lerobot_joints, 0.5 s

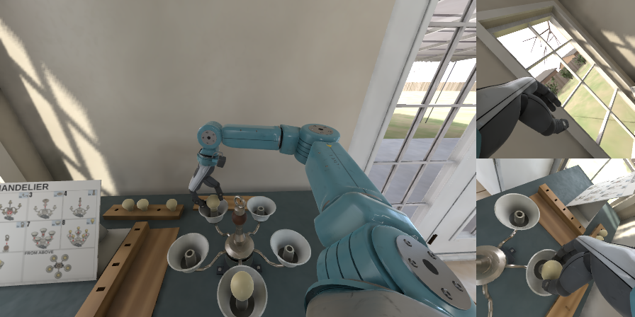R joints 125 68 -107 102 101 -81 -10, 471 -365 192, -31 -29 -90, 66 62 -43, 35, tips 15 21 124, 21 72 125, 4 71 125. L joints 154 43 -62 39 70 -87 -7, 534 472 699, 57 0 -82, -82 0 -57, 30, tips 16 -24 124, 21 -69 125, 4 -69 125. Torso joints 214. Base. Head -54 25. Camera 162 -75 540, 53 -74 -42, -81 -58 0
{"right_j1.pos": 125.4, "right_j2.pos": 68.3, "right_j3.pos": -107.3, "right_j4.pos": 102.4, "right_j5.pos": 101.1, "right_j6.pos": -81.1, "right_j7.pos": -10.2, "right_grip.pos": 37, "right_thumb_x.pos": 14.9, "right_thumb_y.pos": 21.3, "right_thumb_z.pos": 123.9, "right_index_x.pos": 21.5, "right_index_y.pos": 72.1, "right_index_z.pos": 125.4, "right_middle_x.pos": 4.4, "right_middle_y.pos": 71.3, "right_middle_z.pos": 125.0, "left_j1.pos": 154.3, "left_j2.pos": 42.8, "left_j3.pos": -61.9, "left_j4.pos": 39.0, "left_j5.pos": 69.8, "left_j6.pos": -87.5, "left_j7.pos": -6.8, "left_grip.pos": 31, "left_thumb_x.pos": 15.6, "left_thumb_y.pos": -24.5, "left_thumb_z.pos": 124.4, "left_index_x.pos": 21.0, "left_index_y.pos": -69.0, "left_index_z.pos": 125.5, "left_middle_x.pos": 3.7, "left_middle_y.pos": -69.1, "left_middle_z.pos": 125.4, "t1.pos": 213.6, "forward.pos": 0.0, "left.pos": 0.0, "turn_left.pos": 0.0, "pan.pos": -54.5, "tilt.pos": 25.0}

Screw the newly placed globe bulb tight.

{"right_j1.pos": 129.7, "right_j2.pos": 70.4, "right_j3.pos": -111.6, "right_j4.pos": 107.6, "right_j5.pos": 89.9, "right_j6.pos": -84.7, "right_j7.pos": 56.7, "right_grip.pos": 21, "right_thumb_x.pos": 16.6, "right_thumb_y.pos": 39.0, "right_thumb_z.pos": 120.0, "right_index_x.pos": 20.4, "right_index_y.pos": 59.1, "right_index_z.pos": 122.3, "right_middle_x.pos": 4.7, "right_middle_y.pos": 66.5, "right_middle_z.pos": 123.7, "left_j1.pos": 154.1, "left_j2.pos": 42.9, "left_j3.pos": -61.9, "left_j4.pos": 39.3, "left_j5.pos": 69.9, "left_j6.pos": -87.5, "left_j7.pos": -6.6, "left_grip.pos": 31, "left_thumb_x.pos": 15.6, "left_thumb_y.pos": -24.6, "left_thumb_z.pos": 124.4, "left_index_x.pos": 21.0, "left_index_y.pos": -69.0, "left_index_z.pos": 125.5, "left_middle_x.pos": 3.8, "left_middle_y.pos": -69.2, "left_middle_z.pos": 125.3, "t1.pos": 214.3, "forward.pos": 0.1, "left.pos": 0.1, "turn_left.pos": 0.0, "pan.pos": -54.4, "tilt.pos": 25.0}
